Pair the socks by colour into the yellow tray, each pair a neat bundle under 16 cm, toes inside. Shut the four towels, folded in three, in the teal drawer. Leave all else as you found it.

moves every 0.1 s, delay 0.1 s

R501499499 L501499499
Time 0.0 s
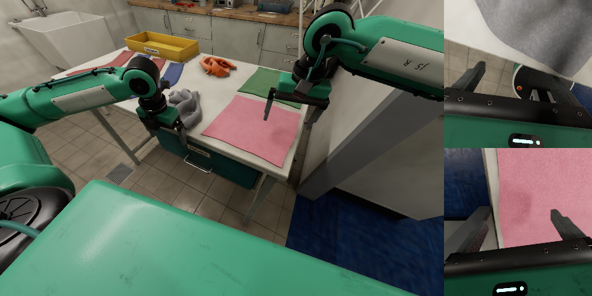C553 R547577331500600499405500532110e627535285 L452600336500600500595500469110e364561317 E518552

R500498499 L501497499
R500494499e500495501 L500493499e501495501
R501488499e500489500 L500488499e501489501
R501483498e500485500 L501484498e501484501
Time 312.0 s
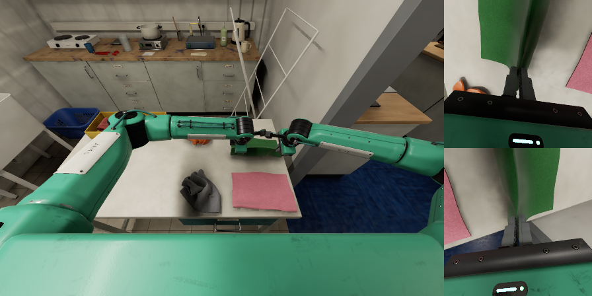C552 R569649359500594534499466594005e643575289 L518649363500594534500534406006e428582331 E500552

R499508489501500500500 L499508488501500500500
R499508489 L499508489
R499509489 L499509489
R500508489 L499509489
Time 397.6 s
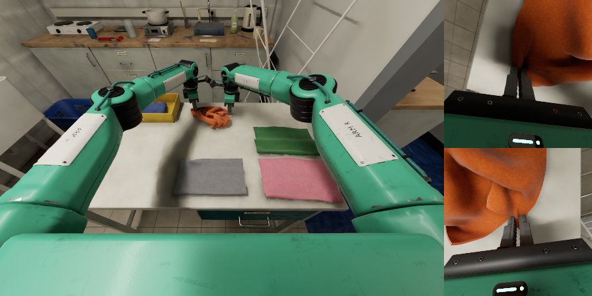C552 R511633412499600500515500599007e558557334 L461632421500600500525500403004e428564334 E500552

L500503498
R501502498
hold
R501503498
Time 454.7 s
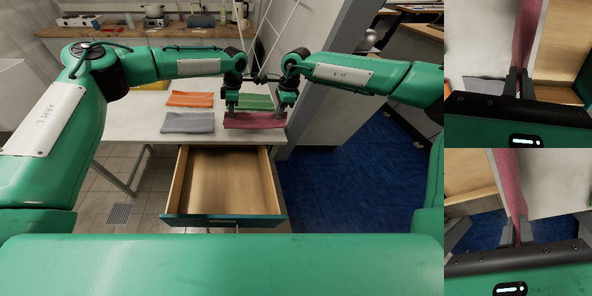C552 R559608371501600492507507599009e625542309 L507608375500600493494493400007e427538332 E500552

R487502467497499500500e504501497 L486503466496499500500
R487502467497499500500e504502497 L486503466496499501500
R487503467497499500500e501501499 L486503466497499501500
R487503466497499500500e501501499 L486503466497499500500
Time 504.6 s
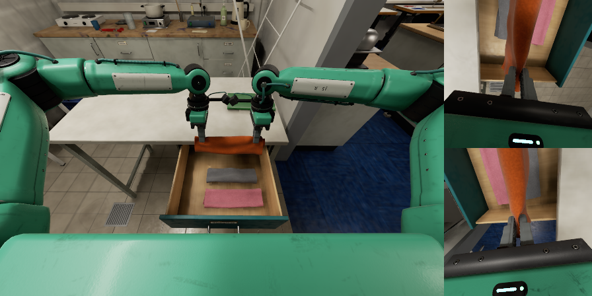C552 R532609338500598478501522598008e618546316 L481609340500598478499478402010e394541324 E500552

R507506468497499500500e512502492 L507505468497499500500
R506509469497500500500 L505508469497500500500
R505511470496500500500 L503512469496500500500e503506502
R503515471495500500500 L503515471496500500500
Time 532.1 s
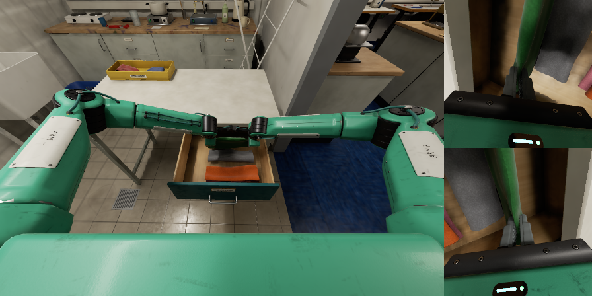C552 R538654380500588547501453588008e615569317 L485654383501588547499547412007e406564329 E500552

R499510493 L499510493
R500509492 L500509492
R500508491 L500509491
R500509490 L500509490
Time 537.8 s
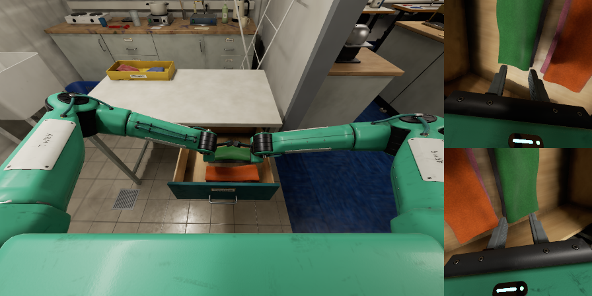C552 R537650358500591542501458591038e622568313 L484650360500591542499542409038e401563328 E500552

R499463490494500500500e503477500 L496462491494500500500
R499466488494500499500 L492464491494500500500
R499471484495500500500 L484467489494500500500
R498478479495500500500 L474471487494500500500
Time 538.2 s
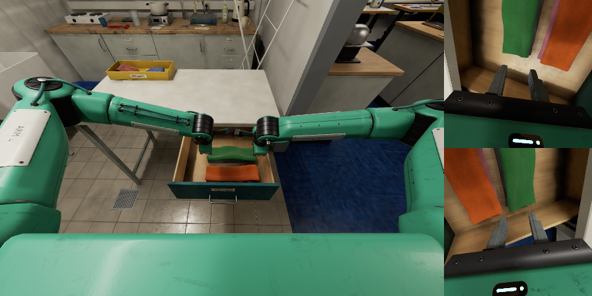C552 R537635352500594534501466594038e624559312 L480634356500594534499534406038e394552325 E500552

R498484474495500499500 L466474485494500500500e467481481
R497487471495500500500 L460475483493500500500
R497489469494500500500 L458476483493500501500
R497490469494500500500 L458477483493500501500
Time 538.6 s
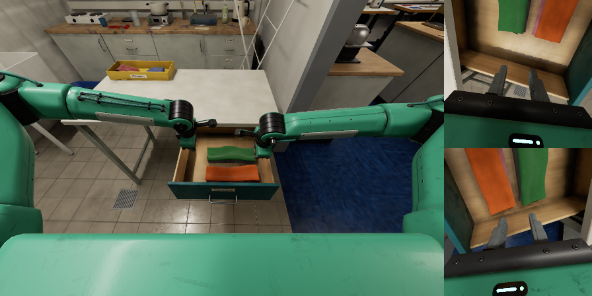C552 R536629340500596527501473596038e626556311 L464623349500597525499525403038e378545315 E500552

R498490470495500500500 L458476483493500500500
R498489470495500500500 L458476483493500500500
R498489469495500500500e499492501 L458476483494500501500e469491465
R498490470495500500500 L460477483494499501500e471492465
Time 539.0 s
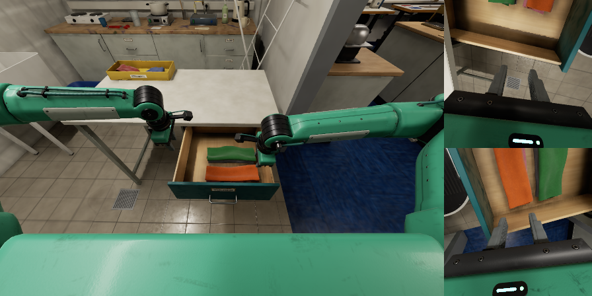C552 R535624327500598519501481598038e626554310 L446612342500599515498515401038e362541299 E500552

R498492476496500499500 L467481486495499501500e479497472
R499494483497500499500 L476487491496500500500e486499480
R500497491498500500500 L488493496e495499491
L497497498499500501500e499500499
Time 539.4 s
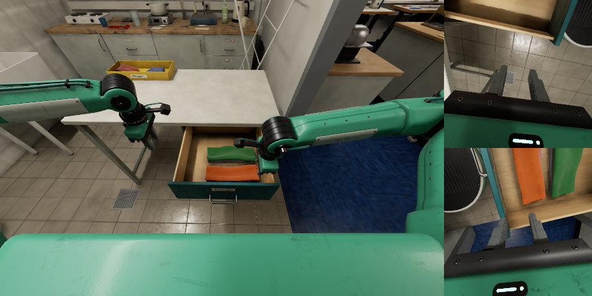C552 R535622320500599515501485599038e626552311 L435607338501600509499509400038e355540289 E500552

hold
hold
R493502493500500500494
R484505486
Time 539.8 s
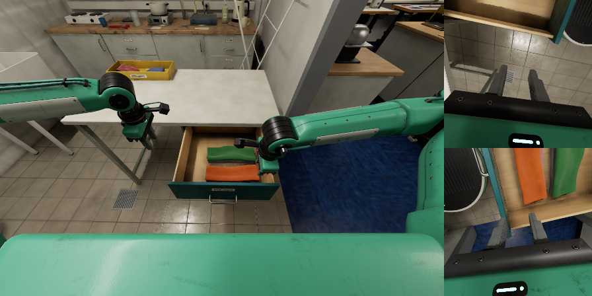C552 R533622318500599514501486599038e624552312 L435606338500600509499509400038e354540289 E500552

R476508480501500500500
R471510475
R468511472501500501500
R468512472501500501500
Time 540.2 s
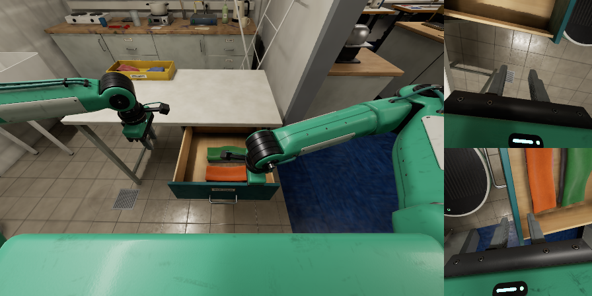C552 R521627308500599516501484599032e609557322 L435606338500600509499509400038e355540289 E500552

R469512473501500500500
R471513474502500500500e452514518
R477519481506500501500e459516513
R485524489510500501500
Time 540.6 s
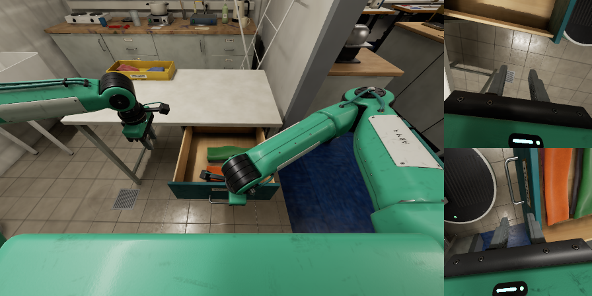C552 R508634298500598521501479598032e589564330 L435606338500600509499509400038e355540289 E500552

R490527493512500500500
R492528496512500500500
R492529496512500500500
R492529496513500501500
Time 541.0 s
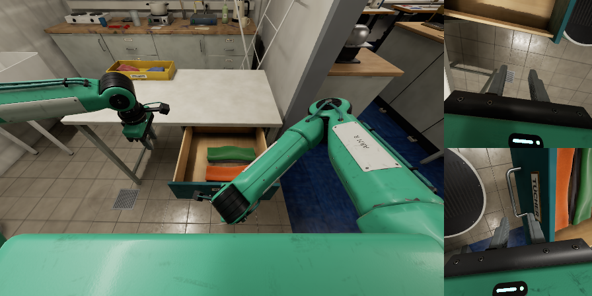C552 R504647296501592538501462592032e574575332 L435606338500600509499509400038e355540289 E500552

R493527497513500501500
R495524498514500500500e469520496
R498519500515500500500e464509497
R500516502516500500500e459500498
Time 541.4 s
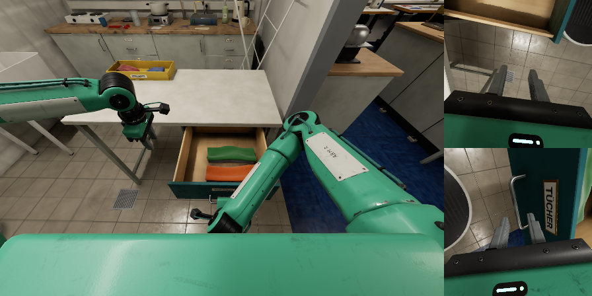C552 R501658296500582557501443582032e559584330 L435607338500600509499509400038e355540289 E500552

R500514503516500500500e459499497
R500513503515499500500e460502493
R501510502513500499500e470506493
R501506501509500500500
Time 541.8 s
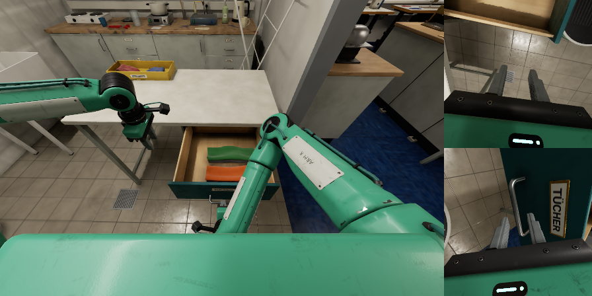C552 R502664298501567575500425567032e543585328 L435607338500600509499509400038e355540290 E500552

R501503500505500500500
hold
hold
hold
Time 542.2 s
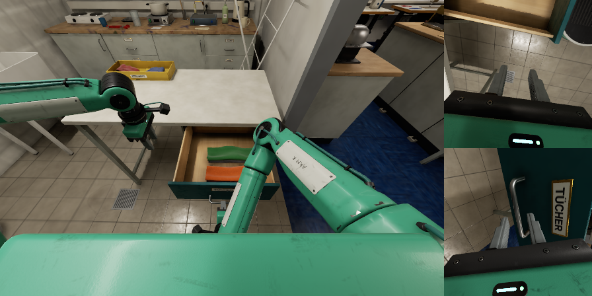C552 R501665298501563577500422563032e541587327 L435607338500600509499509400038e355540290 E500552

R501501501
R501503503
R501505506
R501506508
R501507508
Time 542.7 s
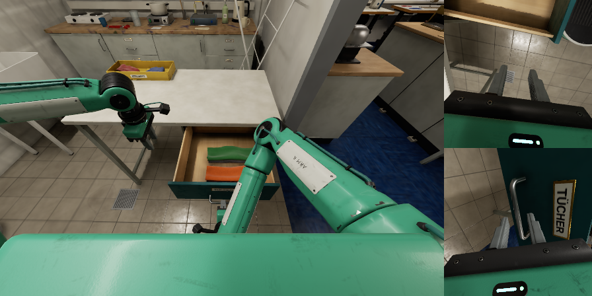C552 R502667300501563577500423563032e542586328 L435607338500600509499509400038e355540290 E500552

R501507508
R500505506
R500503504
R501502502
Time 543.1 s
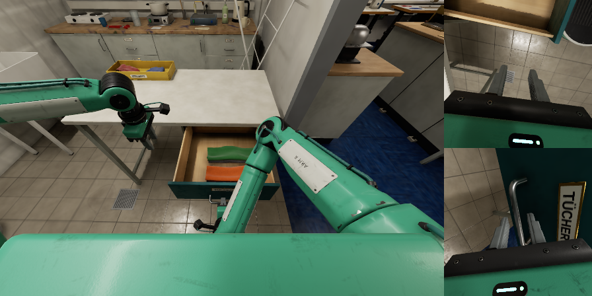C552 R501670304501563577500423563032e543586328 L435607338500600509499509400038e355540290 E500552

hold
hold
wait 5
R501499499500500500468
hold
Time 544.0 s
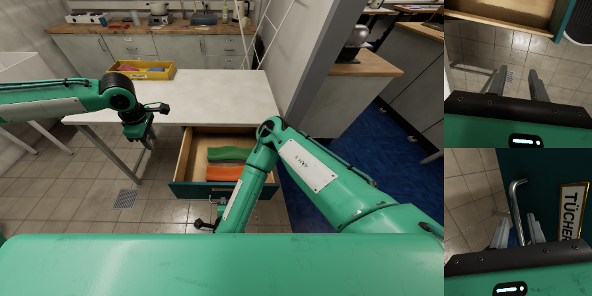C552 R502670304501563577500423563032e543586328 L435607338500600509499509400038e355540290 E500552

hold
R501500499
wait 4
R501500501
R501500505
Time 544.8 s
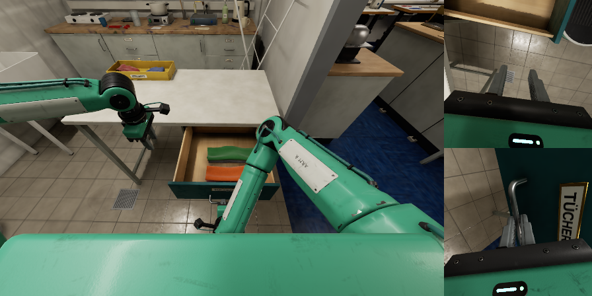C552 R502670304501563577500423563010e543586328 L435607338500600509499509400038e355540290 E500552

R501500512
R501500519
R501500522
R501500522
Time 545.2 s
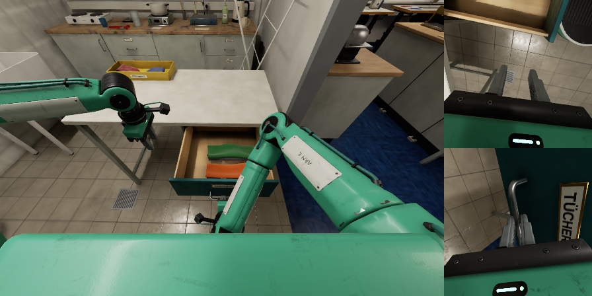C552 R502670310501564577500423564010e546582330 L435607338500600509499509400038e355540290 E500552

R501500522
R501500522
R501500522
R501500521
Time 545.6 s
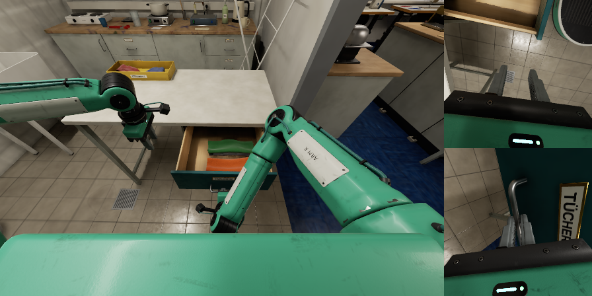C552 R502670319501564577500423564010e550577332 L435607338500600509499509400038e355540290 E500552

R501500521
R501500522
R501500522
R501500522
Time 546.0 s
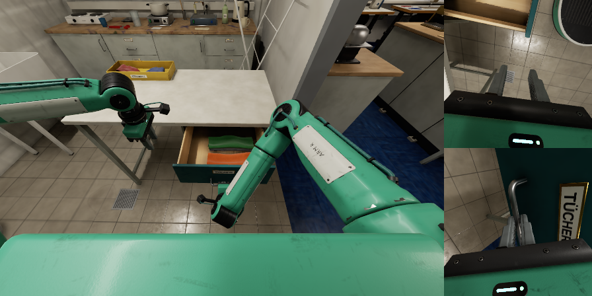C552 R502670327501564577500423564010e553574333 L435607338500600509499509400038e355540290 E500552

R501500522
R501500522
R501500522
R501500522
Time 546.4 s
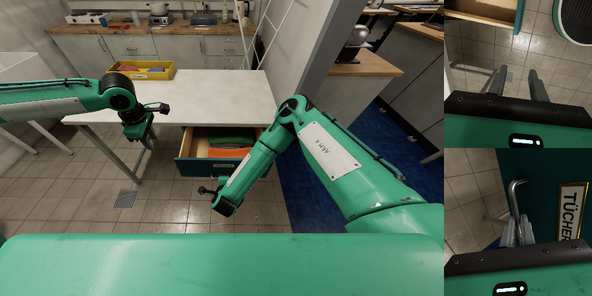C552 R502670336501564577500423564010e556570333 L435607338500600509499509400038e355540290 E500552

R501500522
R501501522
R500501521
R500501521
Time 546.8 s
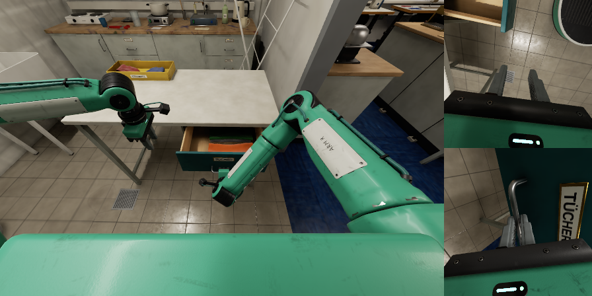C552 R502670345501564577500423564010e558568334 L435607338500600509499509400038e355540290 E500552

R500501522
R500501522 L500500500
R500501522
R500501521
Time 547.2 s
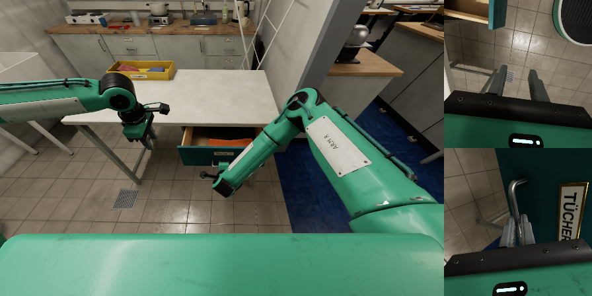C552 R503670354501564577500423564010e560566334 L435607338500600509499509400038e355540290 E500552

R500501521
R500501521
R500501521
R500501521
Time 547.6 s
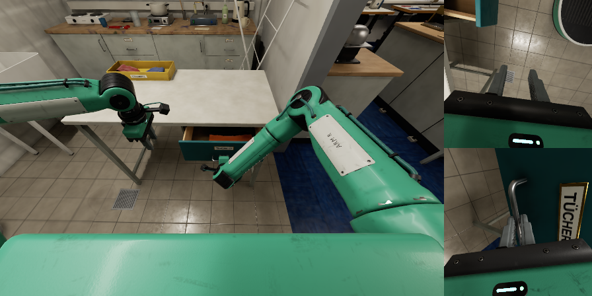C552 R503670362501564577500423564010e562565334 L435607338500600509499509400038e355541290 E500552

R500501522
R500501522
R500501521
R500501521
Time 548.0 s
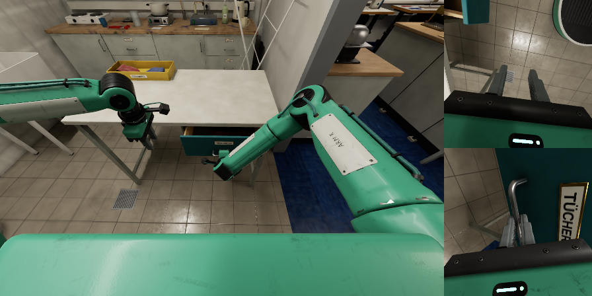C552 R503670371501564577500423564010e563565334 L435607338500600509499509400038e355540290 E500552

R500501521
R500501521
R500501519
R500501515
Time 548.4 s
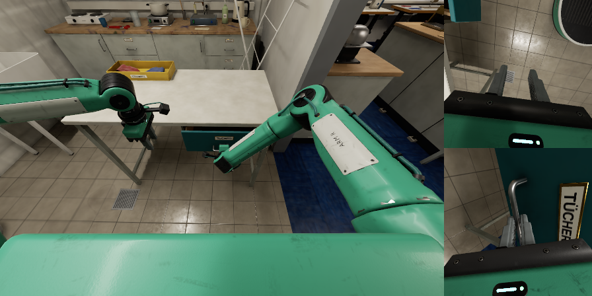C552 R503670379501564577500423564010e563565334 L435607338500600509499509400038e355540290 E500552

R499501510
hold
hold
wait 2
R499501502e504507499
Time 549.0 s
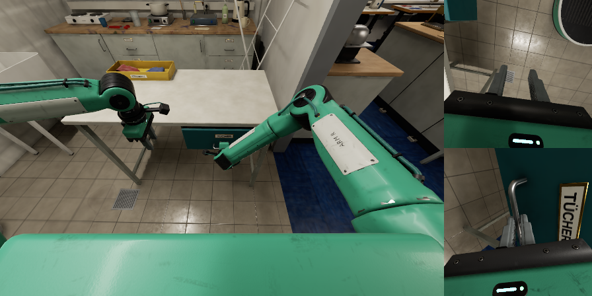C552 R503670381501563577500423563010e563565334 L435607338500600509499509400038e355540290 E500552

R499501504e506509499
R499501505e506509499
R499501505e506508499
R499501506
